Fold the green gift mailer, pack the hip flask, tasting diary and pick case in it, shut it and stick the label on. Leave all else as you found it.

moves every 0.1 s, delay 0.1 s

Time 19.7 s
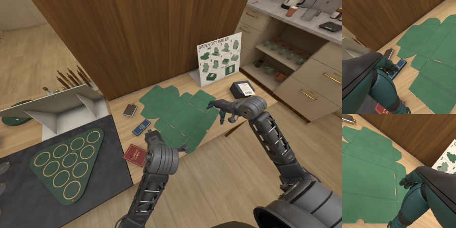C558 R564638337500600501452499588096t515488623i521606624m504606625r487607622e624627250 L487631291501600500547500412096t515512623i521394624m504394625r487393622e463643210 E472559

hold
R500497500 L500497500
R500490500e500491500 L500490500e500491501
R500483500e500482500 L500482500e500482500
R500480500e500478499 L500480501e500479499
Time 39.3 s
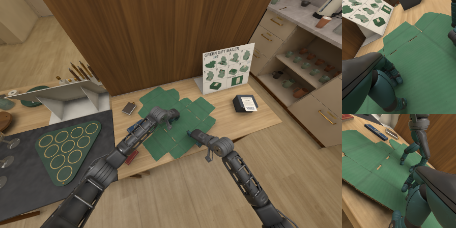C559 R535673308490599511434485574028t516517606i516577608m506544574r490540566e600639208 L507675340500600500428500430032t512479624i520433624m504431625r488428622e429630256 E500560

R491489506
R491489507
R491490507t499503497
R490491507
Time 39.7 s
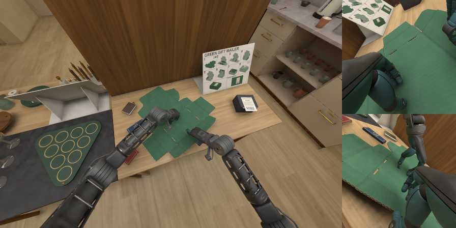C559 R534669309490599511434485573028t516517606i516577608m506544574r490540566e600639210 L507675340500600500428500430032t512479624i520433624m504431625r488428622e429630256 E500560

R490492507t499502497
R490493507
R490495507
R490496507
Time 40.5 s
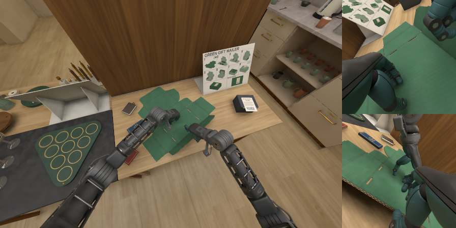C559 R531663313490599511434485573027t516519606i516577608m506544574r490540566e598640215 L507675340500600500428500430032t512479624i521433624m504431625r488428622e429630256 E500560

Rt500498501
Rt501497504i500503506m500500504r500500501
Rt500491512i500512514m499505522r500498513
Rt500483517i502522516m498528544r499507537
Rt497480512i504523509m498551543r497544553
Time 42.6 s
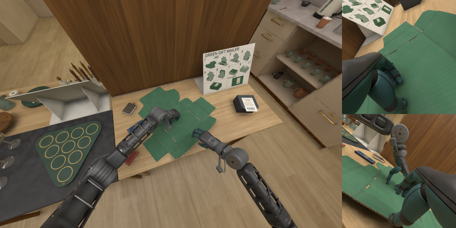C559 R538661303467587536441451564044t515517624i521575625m504577625r488576621e612631191 L507675340500600500428500431033t513479624i521432625m504430625r488428622e429630256 E500560

R503512494506500506500t500504500i500497500m500498500
R502512496505500504500t501512498i500494499m500495499e511490502
R501512496504500504500t500495501i500504501m500499501e508493503
R501512496503500503500e507495504
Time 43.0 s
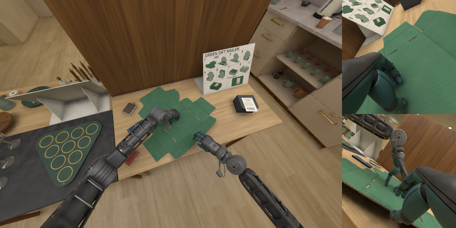C559 R539665303460581544445441559029t516527623i521569625m504573625r488575621e618626191 L507675340500600500428500431033t513479624i521432625m504430625r488428622e429630256 E500560

R501511498t499492501e500502502
R499509500500500501500i500502500e492508499
R497508502
R495507504500500500500
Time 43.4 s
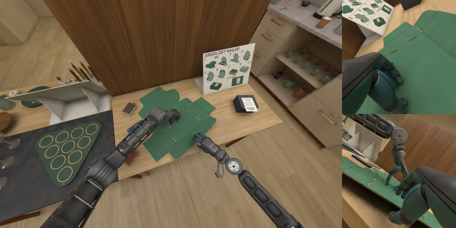C559 R539669303458579545447438558040t515519624i521574626m504574626r488575621e616628192 L507675340500600500428500431033t513479624i521432625m504430625r488428622e429630256 E500560

R492505507
R488500510499500499500
R489493513497500497500
R492487515494500495500
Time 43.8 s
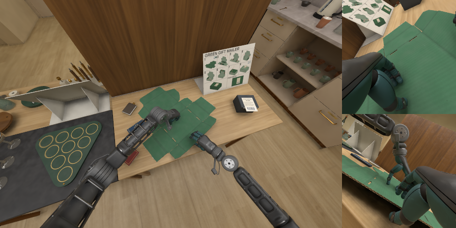C559 R535670308459580545446439559040t515519624i521574626m504574626r488575621e612631197 L507675340500600500428500431033t513479624i521432625m504430625r488428622e429630256 E500560

R498484517493500494500
R502484520492500493500
R503486523492500492500t499503500
R502488525492501492500
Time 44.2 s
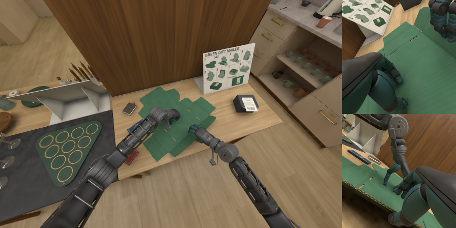C559 R534665315466586537442450564043t516516625i521574626m504574626r488575621e606636202 L507675340500600500428500430033t513479624i521432625m504430625r488428622e429630256 E500560

R500491526493500493500t498506500e486505535
R499493528494500494500t497509499
R499495528496500496500t497511499
R499498527498500498500t496513498
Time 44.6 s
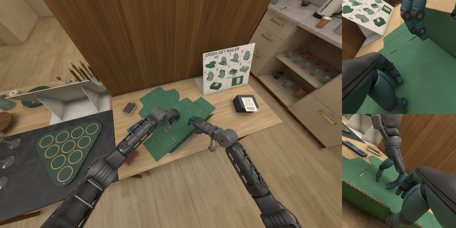C559 R534661326475593527438463569048t517512625i521574626m504574626r488575621e600639217 L507675340500600500428500430032t513478624i521432625m504430625r488428622e429630256 E500560

R499502526t496513498
R499506525t496513498
R496509519t496512498
R492511513
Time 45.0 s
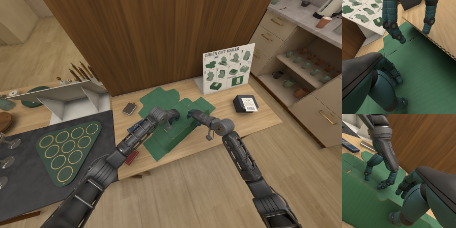C559 R533662339477594525437466570040t515520624i521574626m504574626r488575621e596638230 L507675340500600500428500430033t513479624i521432625m504430625r488428622e429630256 E500560

R493509506
R497505501t499506499
hold
hold
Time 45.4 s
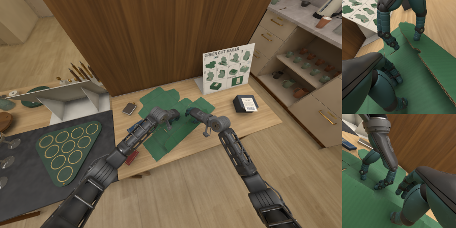C559 R532664341477594525437466570039t514520624i521574626m504574626r488575621e594638231 L507675340500600500428500430033t513479624i521432625m504430625r488428622e429630256 E500560

L500501498500500500500
Rt499507500
Lm500499500
Rt501500501
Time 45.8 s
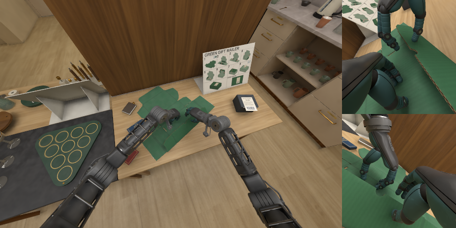C559 R532664342477594525437466570034t513525624i521574626m504574626r488575621e594638232 L507675340499600500428499430033t515478624i521430625m504429625r488428622e429630257 E500560

Rt501500500
Rt502499500 L500500500500500500500
Rt502498500
Rt502497501
Rt502496501
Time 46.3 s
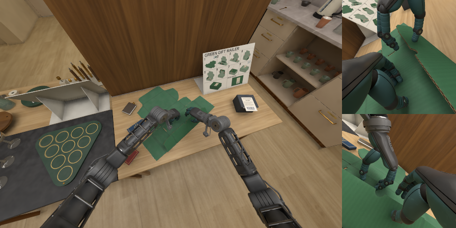C559 R532664342477594525437466570036t514523624i521574626m504574626r488575621e594638232 L507675340500600500428500430034t515478625i521429625m504428625r488428622e429630256 E500560

R499503497t502502501i500494500m500495500r500495500
R503499487t501503500m500494500 Lt500501500i500499500m500499500r500499500
R507494475i500498499m500499499r500495500 Lt500502500i500497500m500498500r500498500
R505494467t501508498i500497499m500498499r500495500 Lt500504500i500496500m500497500r500497500
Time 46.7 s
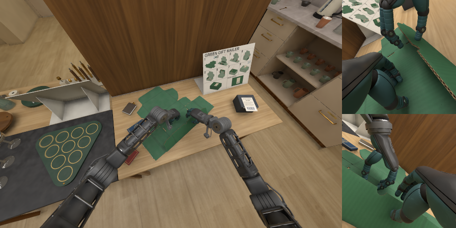C559 R533662337477594525437466570030t515524625i521569625m504570625r488570621e597638227 L507675340500600500428500430036t515478625i521428625m504427625r488427622e429630256 E500560

R501497466t501501500i500499500m500499500r500499500 Lm500497500
R496502468498499498500
R494507470495498495500 L499501500r500499500
R494512471492497493500t500499500 L499503499
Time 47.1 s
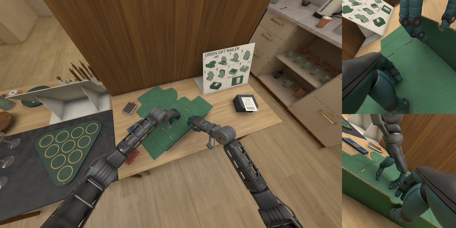C559 R533662324479595523436469570028t515526624i521568625m504569625r488568621e600638219 L507675340500600500428500430042t515481625i521425625m504425625r487425622e429630256 E500560

R494515472490497491500 L498505498
R496510482493498494500 L498499499
L498490500
L492482498
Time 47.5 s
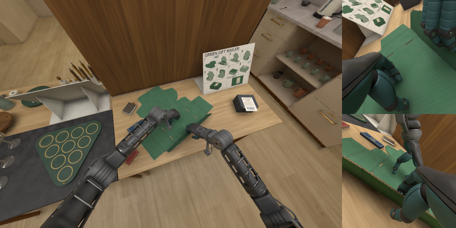C559 R531667314488598513431482571028t515526624i521569625m504569625r488569621e601638217 L506674339500600500428500430042t515481624i521425625m504425625r487424622e429630256 E500560

L483478494
L470477488
L461477483500500499500
L454483484502500497500
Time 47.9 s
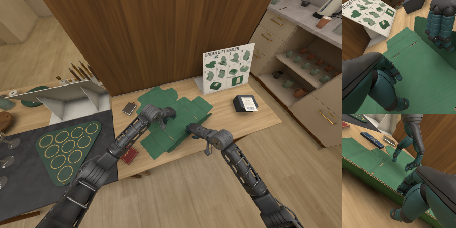C559 R531667314487598512431482570028t515526624i521569625m504569625r488569621e601638217 L494663335500600500428501430042t515481625i521425625m504424625r487424622e417630252 E500560

L450490489505499495500
L447495492507499493500
L446498493507499493500
L445498494508499492500
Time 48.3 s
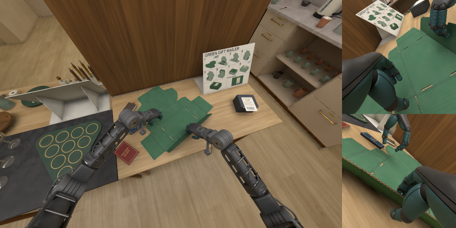C559 R531667314487598512431482570028t515526624i521569625m504569625r488569621e601638217 L472660331509599510430514430042t515482625i521425625m504424625r487424622e398629238 E500560

L445498494508499492500
L445499494508499492500
L446499494508499492500
L446499494508499492500
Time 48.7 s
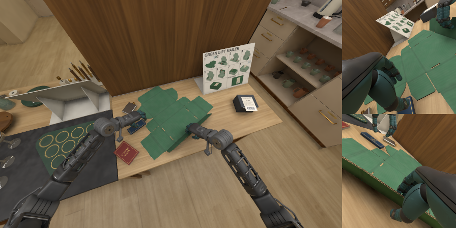C559 R531667314487598512431482570028t515526624i521569625m504569625r488569621e601638217 L449659328521595522434531432042t515482625i521425625m504424625r487424622e382622222 E500560

L448499495508499493500
L466499497505499495500
L488500499
hold
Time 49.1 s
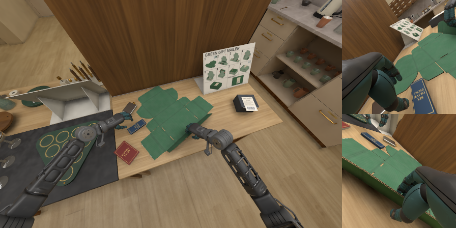C559 R531667314487598512431482570028t515526624i521569625m504569625r488569621e601638217 L435658327528591530437541434042t515482625i521425625m504424625r487424622e376617215 E500560

hold
hold
hold
R499500501
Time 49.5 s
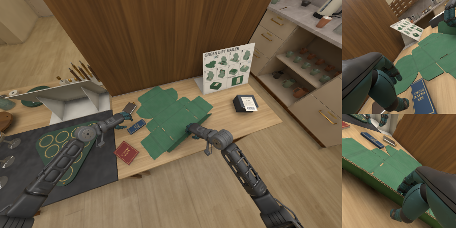C559 R531667314487598512431482570028t515526624i521569625m504569625r488569621e601638217 L435658327528591529437541434042t515482625i521425625m504424625r487424622e376617214 E500560

L501501499
R499500501
hold
hold
hold
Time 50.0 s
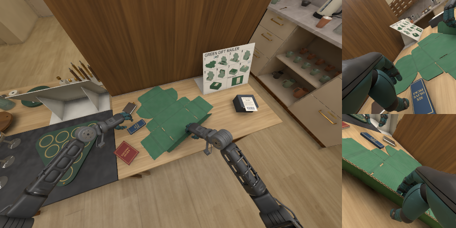C559 R531667315487598512431482570028t515526624i521569625m504569625r488569621e601638217 L435659327528591529437541434042t515482625i521425625m504424625r487424622e375617214 E500560

Lt509495500i501492500m500498501
Lt536479496i502477499m500480503r499491501
Lt551457481i504453488m500454498r499477501
Lt542441464i504447477m500438485r496447488
Lt508436455i503461477m501451480r496445478
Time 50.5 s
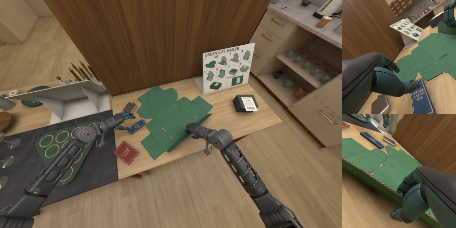C559 R531667315487598512431482570028t515526624i521569625m504569625r488569621e601638217 L435659327528591529437541434048t561453615i524389620m504391627r486407623e375617214 E500560

Lt488453465i502479484r497460477
Lt485476482i501491491m500489491
Lt493493495i501496495m500491492r499494493
Lt496499501i501498497
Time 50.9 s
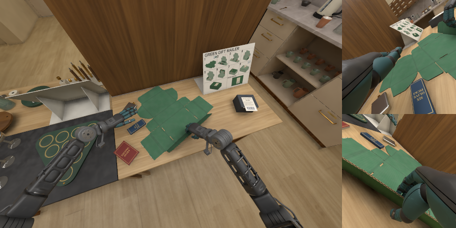C559 R531667315487598512431482570028t515526624i521569625m504569625r488569621e601638217 L435659327528591529437541434028t558397574i526359600m504350606r483356599e375617214 E500560

R494500502 Lt498500502i501497497
R487500504 Lm500499498
R488500504 Lt499499499i500498497m500499498
R494500502 Li500499498m500500499
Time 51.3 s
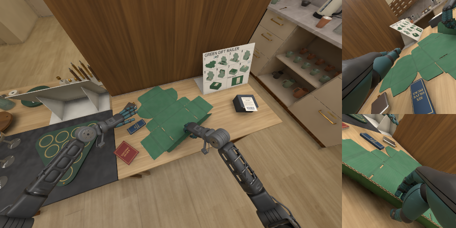C559 R527667316487598512431482570028t515526624i521569625m504569625r488569621e599639219 L435659327528591529437541434030t556397576i527356597m504347602r482355597e375617214 E500560

Li499500500
Lm500501501
Li500501501
hold
hold
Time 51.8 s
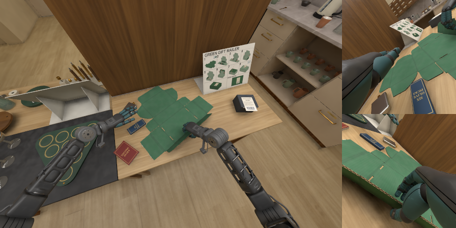C559 R527667316487598512431482571028t515526624i521569625m504569625r488569621e598639219 L435659327528591529437541434029t555396574i526357597m504347602r482355597e376617214 E500560

R501500500
hold
hold
Rt500503500i500496500m500496500r500497500 L497506499
Rt500505500i500495500m500495500r500495500 L495511497
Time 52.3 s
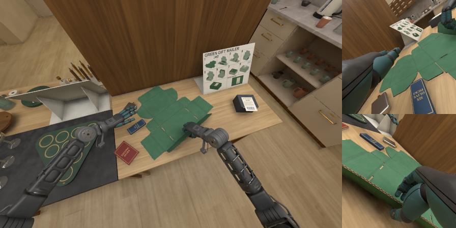C559 R527667316487598512431482570028t515526624i521569625m504569625r488569621e598639219 L435659327528591529437541434029t555396574i527357597m504347602r482355597e375617214 E500560

Ri500495500m500495500 L494513495
Rt500504500i500495500m500495500r500495500 L494513495
Rt500504500i500495500m500495500r500495500 L494513496
Ri500495500m500495500r500495500 L494513497
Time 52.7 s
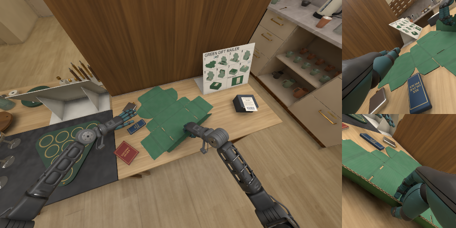C559 R527667316487598512431482570016t516531624i521562626m504562626r488562622e598639219 L433665325528591529437541434029t555396574i527357597m504347602r482355597e376619212 E500560

Rt499504500i500494500m500494500r500495500 L494513496
Rt499504500i500494500m500494500r500495500 L495512496
Rt500504500i500494500m500494500r500495500 L496512497
Rt500505500i500495500m500495500r500495500 L496512497
